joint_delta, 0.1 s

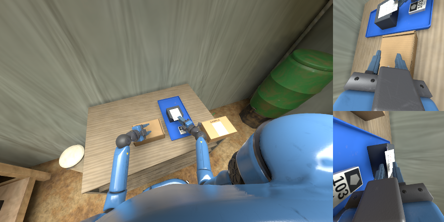R joints 24 -10 93 -104 41 7, 550 -272 885, 93 28 -24, 23 7 97, 24. L joints -16 -4 113 -151 63 92, 507 -10 942, 53 -60 -60, -76 -2 -64, 43. Torso joints 712. Base. Head -17 52. Camera 102 -22 1631, 59 -18 -79, -29 -96 0

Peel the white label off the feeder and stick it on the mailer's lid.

R526478519506525488500 B500500500
